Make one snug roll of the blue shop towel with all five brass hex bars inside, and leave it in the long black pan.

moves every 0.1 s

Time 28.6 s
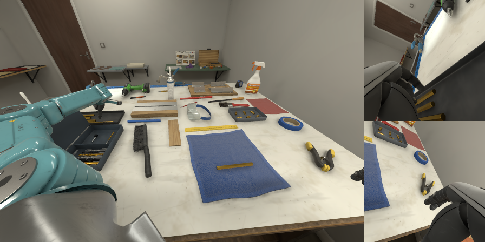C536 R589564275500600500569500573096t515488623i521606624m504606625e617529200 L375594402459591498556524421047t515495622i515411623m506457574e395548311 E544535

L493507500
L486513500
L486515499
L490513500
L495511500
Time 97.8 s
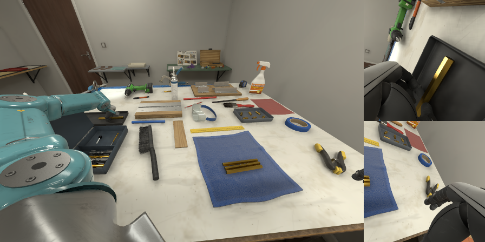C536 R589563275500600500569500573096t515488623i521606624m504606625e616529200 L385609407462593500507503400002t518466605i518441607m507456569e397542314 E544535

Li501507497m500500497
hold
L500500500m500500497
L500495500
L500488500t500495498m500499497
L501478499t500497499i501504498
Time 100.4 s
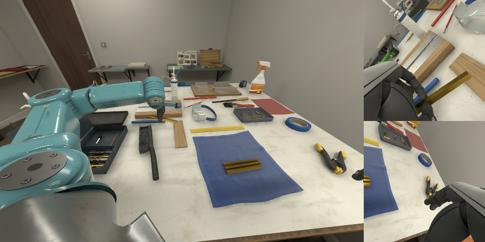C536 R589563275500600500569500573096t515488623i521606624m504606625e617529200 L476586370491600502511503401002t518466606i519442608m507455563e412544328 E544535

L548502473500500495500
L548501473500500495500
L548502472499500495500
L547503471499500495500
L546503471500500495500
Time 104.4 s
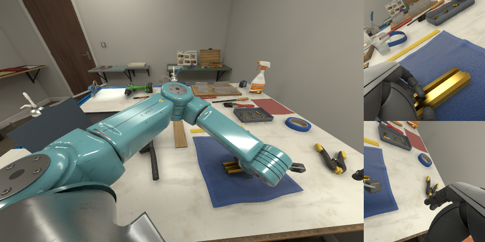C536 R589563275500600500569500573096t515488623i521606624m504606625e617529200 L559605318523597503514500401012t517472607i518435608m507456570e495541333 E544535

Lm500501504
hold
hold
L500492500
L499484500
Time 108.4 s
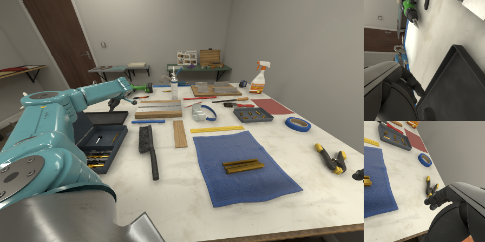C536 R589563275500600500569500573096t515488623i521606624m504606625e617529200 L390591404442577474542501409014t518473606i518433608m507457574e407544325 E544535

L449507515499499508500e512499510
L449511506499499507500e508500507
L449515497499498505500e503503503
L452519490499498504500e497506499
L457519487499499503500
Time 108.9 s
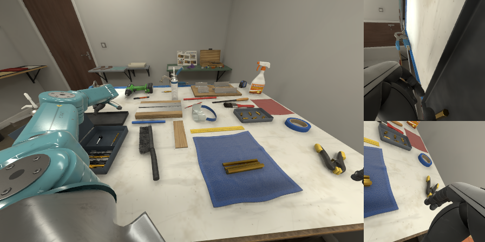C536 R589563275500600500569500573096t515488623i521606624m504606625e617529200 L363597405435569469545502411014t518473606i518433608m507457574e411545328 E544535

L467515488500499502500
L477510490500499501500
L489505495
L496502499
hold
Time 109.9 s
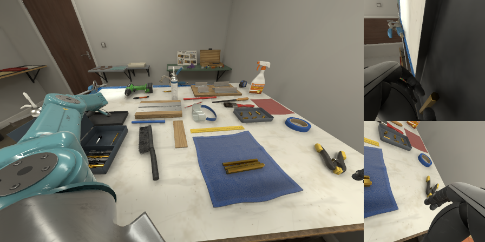C536 R589563275500600500569500573096t515488623i521606624m504606625e617529200 L350605400434568468546503411014t518473606i518433608m507457574e411548327 E544535

L499508500
L500508500
hold
hold
hold
Lt500495501i500505500
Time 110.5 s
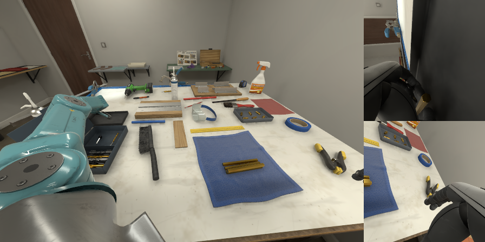C536 R589563275500600500569500573096t515488623i521606624m504606625e617529200 L349608400434568468546503411014t517473606i518433608m507457574e412550329 E544535

hold
Lt500496500i500505500
L499501500t501498500i500499500
Lt500501499i500502499
Lt501498498i501505497m500500498
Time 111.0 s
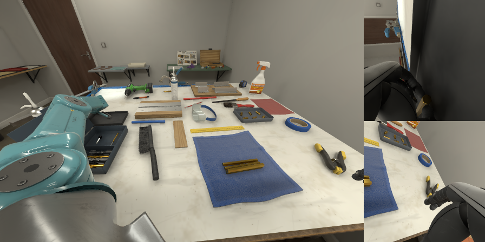C536 R589563275500600500569500573096t515488623i521606624m504606625e616529200 L349608400434568468546503411008t517469606i518436608m507457574e412550329 E544535

Lt501495497i502509496m500500497
Lt501494497m500500497
Lt501495499i501505499m500500497
Lt501495499i500505499m500500497
Lt501495499m500500497
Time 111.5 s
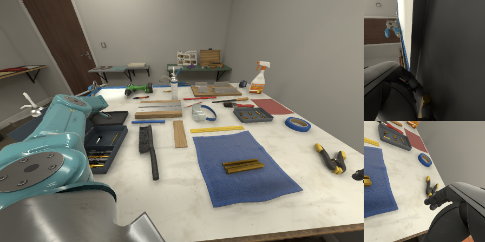C536 R589563275500600500569500573096t515488623i521606624m504606625e616529200 L349608400434568468546503411004t517468605i519441607m507457570e412550329 E544535

L500501500t501494497i501506497m500500497
Lm500500497
Lt501493497i501509496m500500497
Lm500500497
L503501501500500499500m500499498
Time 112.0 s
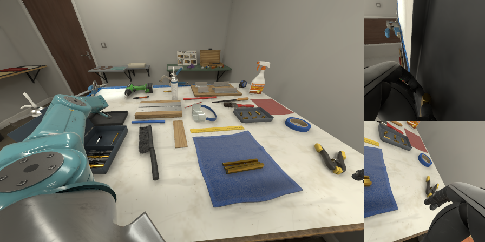C536 R589563275500600500569500573096t515488623i521606624m504606625e616529200 L349608400434568468546503411003t517466605i518440608m507457564e412550329 E544535

L508500501501500498500
L514499502502501497500
L520500504502502495500
L524500505503502493500t501494497i502507496m500499499
L526500505503503493500t501493497i502508496
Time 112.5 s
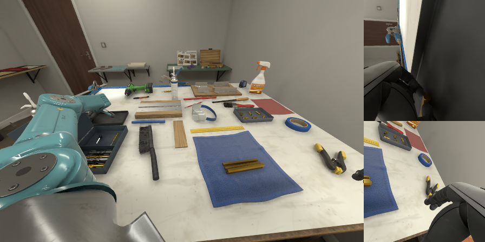C536 R589563275500600500569500573096t515488623i521606624m504606625e617529200 L358608402439574472544503410003t518466606i518441608m507456563e408547326 E544535

L526500504503503493500
L528501504503503492500t500492497i501509496
L529501504503504492500
L529501504503504492500
L529502504503504493500
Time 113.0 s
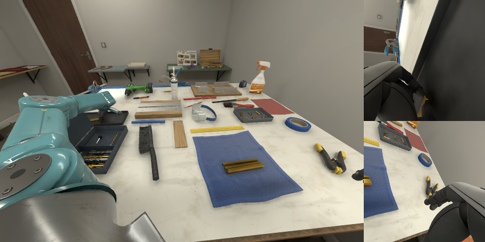C536 R589563275500600500569500573096t515488623i521606624m504606625e616529200 L371608404446582480539503408004t517466606i518441608m507455562e403546321 E544535

L530502504502503493500
L530502504502503493500
L530502504502504494500
L530502504502504494500
L530502504501504494500
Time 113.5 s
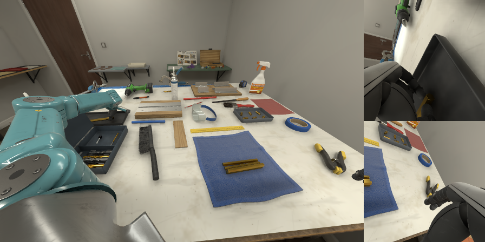C536 R589563275500600500569500573096t515488623i521606624m504606625e617529200 L387608406455588487533503406004t517467607i518441608m507455562e402546320 E544535

L528503504501504495500
L525503503501503495500
L518503502
L509503501500501498500
Lt501496498i501505498
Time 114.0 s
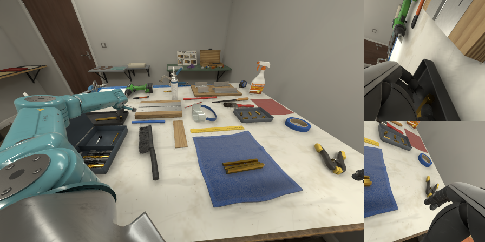C536 R589563275500600500569500573096t515488623i521606624m504606625e616529200 L399608408462592491529503404004t517467607i518442608m507455562e403545321 E544535

Lt501500500i500501500
Lt500501500i500499500
Lt500502500i500498500
Lt500503501i500497500
Lt500504501i500497500
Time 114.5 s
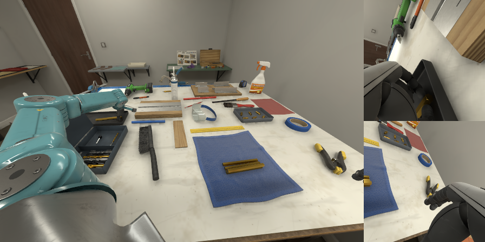C536 R589563275500600500569500573096t515488623i521606624m504606625e616529200 L399609408462592491528503404006t517469607i518440608m507455562e403545321 E544535

Lt500505500i499495500m500501504
Lt500502500m500502507
Lt501500499m500501508
Lm500500506
Lm499500505
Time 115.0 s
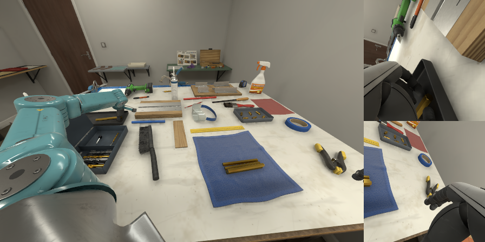C536 R589563275500600500569500573096t515488623i521606624m504606625e617529200 L399609408462592491528503404011t517472607i517435608m507456571e403545321 E544535

hold
L499496500
L496489500
L490485498500501500500
L483486496500502499500
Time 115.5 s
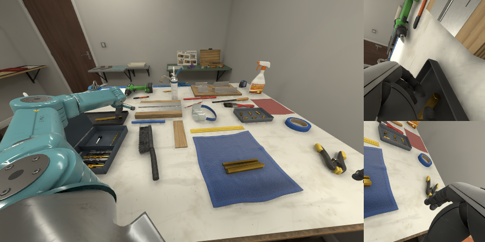C536 R589563275500600500569500573096t515488623i521606624m504606625e616529200 L397605408462592491528503404011t517471606i517434608m506457574e402545320 E544535

L476488495501502498500
L472490494501502497500
L473493494501502498500
L478495495501502498500
L485496497500502499500
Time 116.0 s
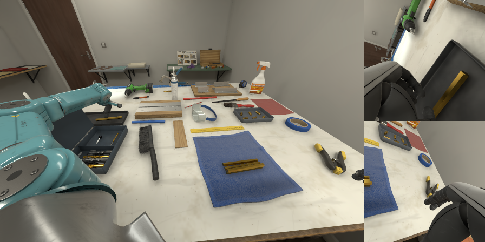C536 R589563275500600500569500573096t515488623i521606624m504606625e617529200 L385600405465594494524503403011t517471606i517434608m506457574e396545313 E544535

L493498498
hold
hold
hold
L500507500500500502500
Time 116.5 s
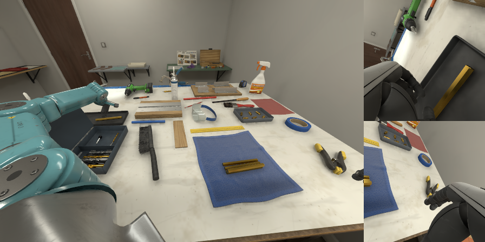C536 R589563275500600500569500573096t515488623i521606624m504606625e617529200 L383600404465594494523503403011t517471606i517434608m506457574e395546312 E544535

L501513499499500505500
L501515499499500506500
L501514499499500505500
L500512499
L500510500
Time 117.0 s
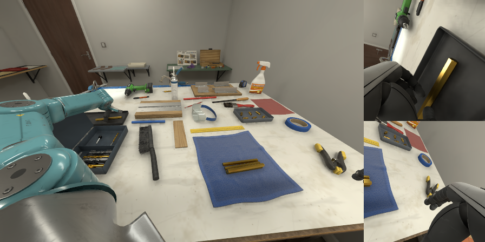C536 R589563275500600500569500573096t515488623i521606624m504606625e617529200 L383607404458591493523503403011t517471606i517434608m506457574e397545314 E544535

L500509500
L500508500
hold
L500503500
hold
Lt500495500i500505500
hold
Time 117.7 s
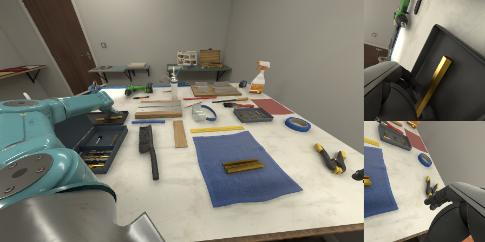C536 R589563275500600500569500573096t515488623i521606624m504606625e616529200 L383609404459591493523503403010t517471606i517435608m506457574e397545315 E544535

Li501505500
Li501505500
hold
Lt501499500i500499500
Lt501500499i500502499
Lt501497498i501505498m500500497
Lt501495497i501508497
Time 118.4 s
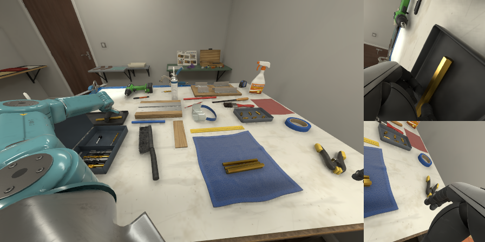C536 R589563275500600500569500573096t515488623i521606624m504606625e617529200 L383609404459591493523503403003t518466605i518440607m506457573e397545314 E544535

Lm501500497
Lt501493498i501507498m501500497
Lm500500497
Lm500500497
Li501508497m500500497
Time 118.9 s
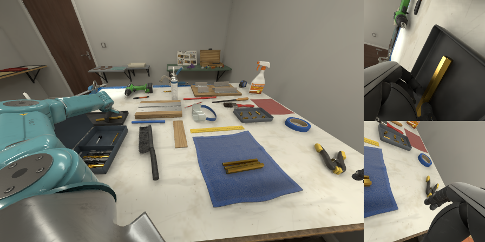C536 R589563275500600500569500573096t515488623i521606624m504606625e616529200 L383609404459591493523503403002t518465605i518441607m506457568e397545315 E544535

hold
Lm500500497
hold
L499500499
L499495499499500501500m500499499e499502498
L500486500e497502497
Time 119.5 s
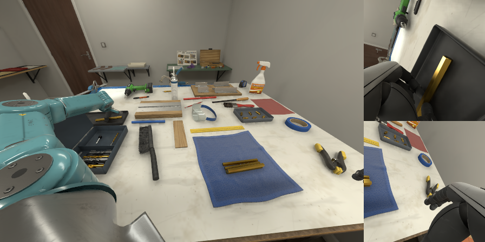C536 R589563275500600500569500573096t515488623i521606624m504606625e617529200 L383608404458591493523503403002t518466606i518441608m507456564e397545314 E544535

L502475500500500500500t500496498i501505497m500499499e496501496
L507466501t500498499i501503499m500499499e497499497
L515460501500500499500i501503498e500499500
L525458501499500499500t500497498i501504498
L533458500499500498500t500496497i501505497
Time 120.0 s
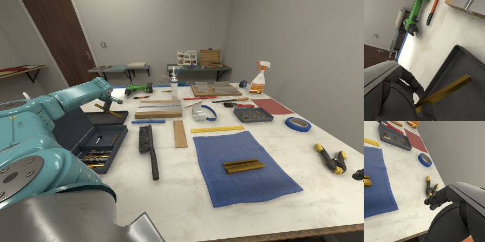C536 R589563275500600500569500573096t515488623i521606624m504606625e617529200 L389591404459591492523502403003t518466606i519442608m507455563e397545313 E544535

L541465496499500497500t500494497
L548476491498500495500i501506497
L551487487498499495500t500493497i501507496
L553495485498499494500
L554499483497500494500t500491496i501509496
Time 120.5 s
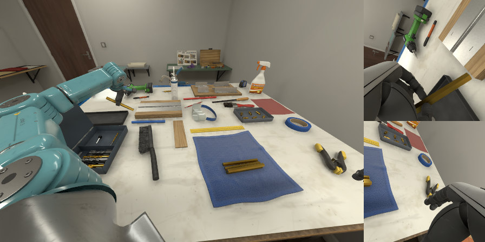C536 R589563275500600500569500573096t515488623i521606624m504606625e617529200 L411579400465593491523499403002t518466606i519442608m507455563e400544317 E544535

L554500483497500493500
L554500483498500493500
L553500482498500493500
L552500482497500494500
L552500481497499494500
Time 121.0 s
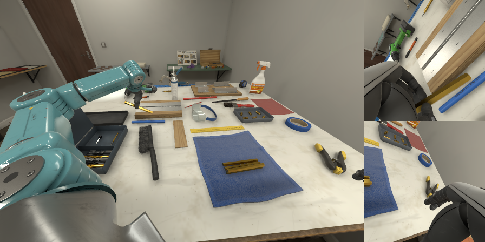C536 R589563275500600500569500573096t515488623i521606624m504606625e617529200 L442580390477596486523492403002t518465606i518442609m507455563e406542323 E544535

L553501480497499493500
L552501478498500493500
L550502476498500494500e518494514
L550502475498500494500e520493514
L550502475497500493500e522492514
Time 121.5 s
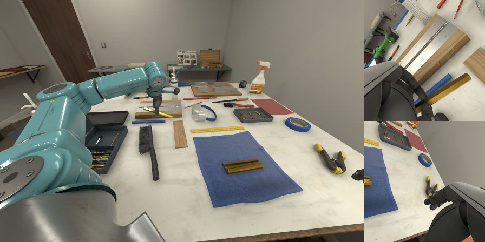C536 R589563275500600500569500573096t515488623i521606624m504606625e617529200 L470581378488598483522486403002t518465606i518442609m507455563e416540331 E544535

L549503475497500493500
L549503474498500494500
L548504472498500494500
L548504471498500494500
L547504471497500494500i502509494
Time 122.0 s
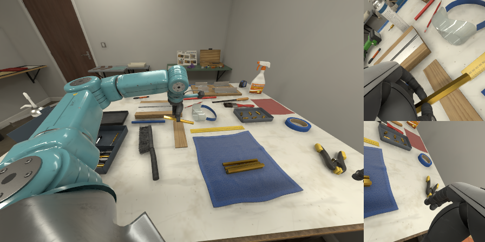C536 R589563275500600500569500573096t515488623i521606624m504606625e617529200 L497583364499598479520480404002t518465606i518442609m507455563e430538338 E544535

L547504471497500493500e531495509
L547504470498500493500
L546504470498500494500
L546505469498500494500
L546505469498500494500
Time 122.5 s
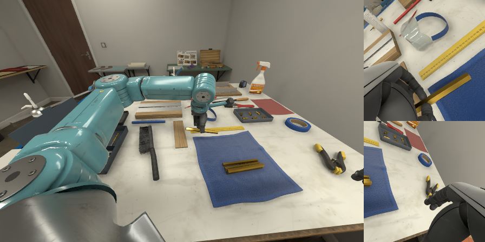C536 R589563275500600500569500573096t515488623i521606624m504606625e617529200 L522586348510596475518474405002t518465606i518442609m507455563e449538342 E544535

L545506468498500494500
L545505468498500493500e540501499
L545505468498500493500e539501497
L544505469498500494500e541502494
L542505469498500495500e539503492
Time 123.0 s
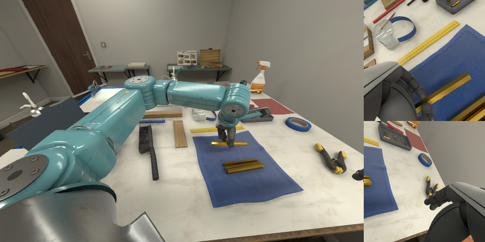C536 R589563275500600500569500573096t515488623i521606624m504606625e616528200 L547589331520594472515469406002t518465606i518442609m507455563e471538341 E544535

L536505473498499495500e532504492
L527503481498500496500
L516502489499500497500
hold
L501499499
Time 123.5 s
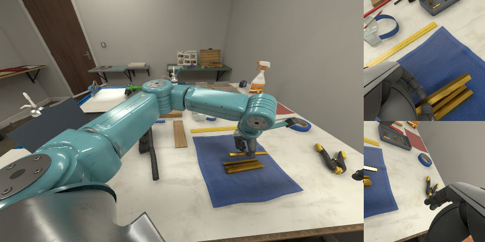C536 R589563275500600500569500573096t515488623i521606624m504606625e616529200 L559591322526592470513466407002t518465606i518442609m507455563e482540338 E544535

hold
Lt500492497
L499504500500500499500
L498513500501499496500
L498521500501498494500
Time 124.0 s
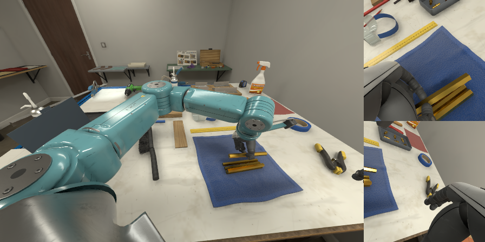C536 R589563275500600500569500573096t515488623i521606624m504606625e616529200 L559593322528591471513466407002t517465607i518442609m507455563e481542339 E544535

L498523501501498494500
L498520500501498495500
L499515500
L499511500
L500509500
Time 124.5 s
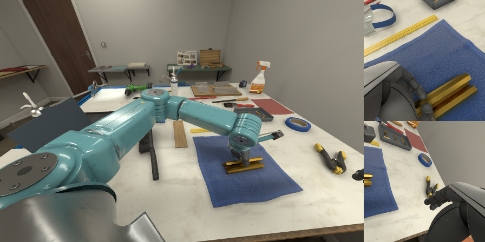C536 R589563275500600500569500573096t515488623i521606624m504606625e617529200 L559602322535590473513466407002t517465607i518442609m507455563e478548340 E544535

L500507500
hold
L500501500t500496498i501505497
Lt500500499i500501500
Lt500501500i500499500
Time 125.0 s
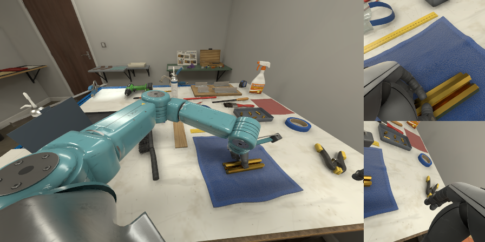C536 R589563275500600500569500573096t515488623i521606624m504606625e617529200 L559604322535590473513466407002t517465607i518442609m507455563e478549340 E544535

Lt500502500i500498500
Lt500503500i500497499
Lt500504500i499495500m500500501
Lt500504500i499494499m500501505
Lm500501506
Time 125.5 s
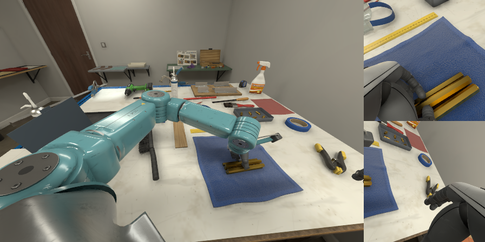C536 R589563275500600500569500573096t515488623i521606624m504606625e617529200 L559604322535590473513466407009t517470607i518436608m507455564e478549340 E544535

Li500498500m500500506
Lm500500506
Lm500500505
Lm500501504
hold
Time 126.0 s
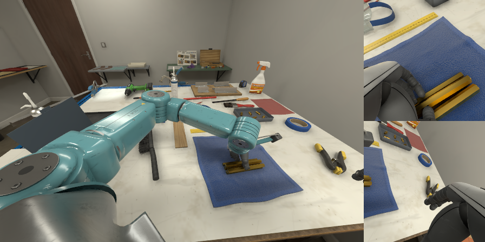C536 R589563275500600500569500573096t515488623i521606624m504606625e617529200 L559604322535590473513466407011t517471607i518434608m507457574e478549340 E544535

hold
Rt500505501i500495501m500494500 L500492500e499493501
Rt500511501i500489501m500489500 L499484500e499488501
Rt500511501i500488501m500488500 L498478500500501500500
Rt500512500i500488500m500488500 L497477501501503501500
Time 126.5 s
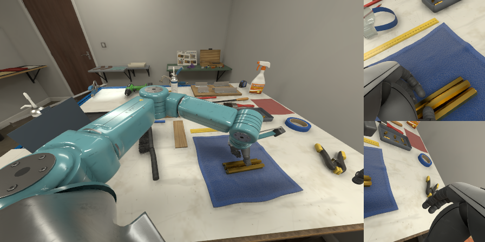C536 R589563275500600500569500573080t515499624i521594626m504595625e617529200 L558597323535590472512467407011t517471607i518434608m507457574e478545340 E544535

Rt500512500i500489500m500488500 L493482503503507502500
Rt500512500i500489500m500488500 L489489504505510502500
Rt500512500i500489500m500488500 L484493506507513503500
Rt500511500i500489500m500488500 L482495507508515504500
Rt500510500i500488500m500488500 L481495507508516504500
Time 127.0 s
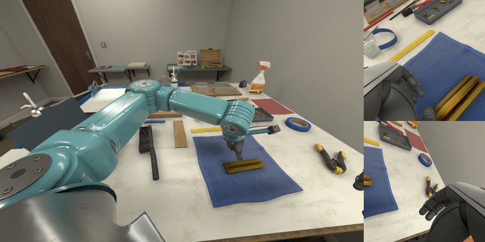C536 R589563275500600500569500573044t515517624i521576626m504576625e617529200 L551593325524594476493477403011t517471607i518434608m507457574e471541342 E544535

Rt500509500i500492500m500490500 L481495506508516504500
Rt500508500i500494500m500495500 L480495506508516504500
Rt500503500i500496500m500497500 L480496507508516505500
Rt500503500 L481495507508516504500e478491501
Rt500504499i500496499m500497499 L481495506508516504500
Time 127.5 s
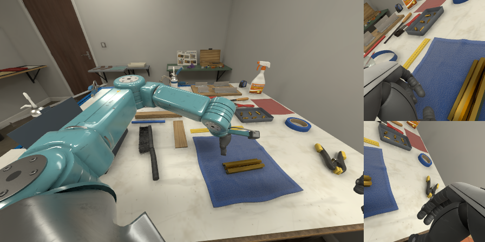C536 R589563275500600500569500573027t515525625i521567626m504568625e617529200 L540590329511598486465490407011t517471607i518434608m507457574e460538343 E544535

Rt500502500i500500499m500499500 L480495506508517504500
Ri500501500 L480495507508516504500
L481496506508515504500
L483496505507514504500
L486497504505511503500
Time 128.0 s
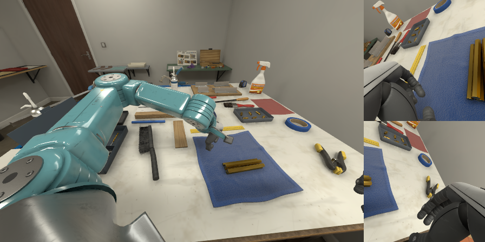C536 R589563275500600500569500573026t515526624i521568625m504567625e617529200 L529588332502600498441499419011t517471607i518434608m507457574e447537342 E544535

L490498503503508502500
L495499502502504501500
hold
hold
E498500
E482500
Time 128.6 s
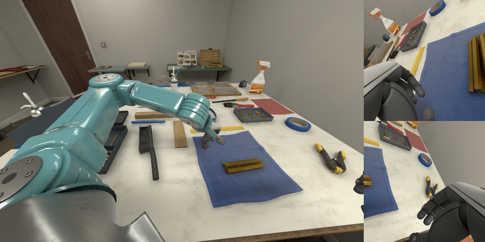C536 R589563275500600500569500573026t515526624i521568625m504567625e617529200 L527587333500600500437500422011t517471607i518434608m507457574e443537341 E544535

E453500
E419500
E392500
E379500
E384500
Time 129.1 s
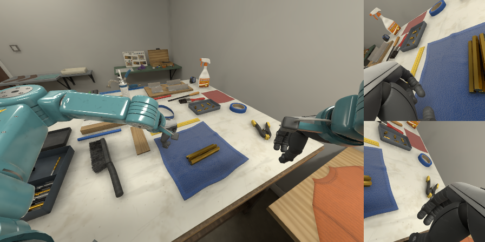C536 R561563307500600500532500595026t515526624i521568625m504567625e617529250 L481587334500600500475500403011t517471607i518434608m507457574e401537307 E519535

E406500
E441500
hold
hold
hold
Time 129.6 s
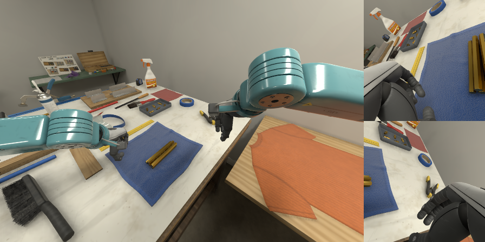C536 R531563322500600500500500600026t515526624i521568625m504567625e603529287 L447587322500600500508500400011t517471607i518434608m507457574e380537270 E500535

hold
hold
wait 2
B500497506
B499491517
B499484530
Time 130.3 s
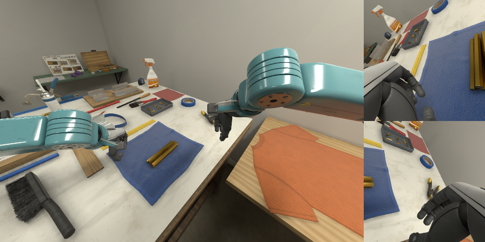C536 R531563322500600500499500600026t515526624i521568625m504567625e603529286 L447587322500600500508500400011t517471607i518434608m507457574e380537271 E500535

B499478542
B499472553
B499468562
B499465568
B500463572
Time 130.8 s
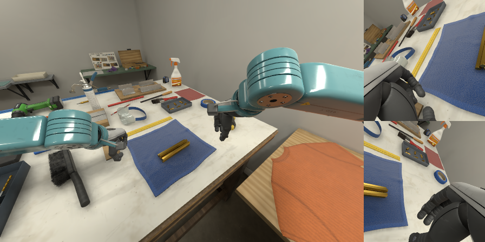C536 R531563322500600500499500600026t515526624i521568625m504567625e603529285 L446587322500600501508500400011t517471607i518434608m507457574e379537273 E500535

B500462574
B499462573
B499464570
B499467565
B500471557
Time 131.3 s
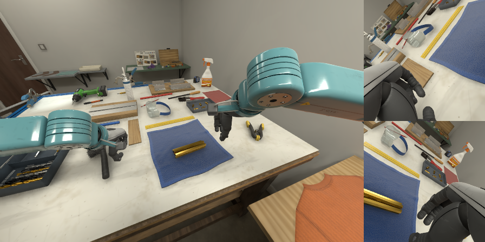C536 R531563322500600500499500600026t515526624i521568625m504567625e603529288 L446587322500600501508501400011t517471607i518434608m507457574e380537269 E500535

B500475547
B499481537
B499487525
B499494512
hold
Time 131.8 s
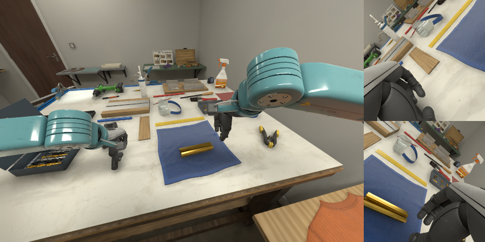C536 R531563322500600500499500600026t515526624i521568625m504567625e603529288 L446587322500600500508500400011t517471607i518434608m507457574e380537269 E500535

hold
hold
hold
hold
Lt500501502i500498503m500500502
Lt501509510i499489512m499498515
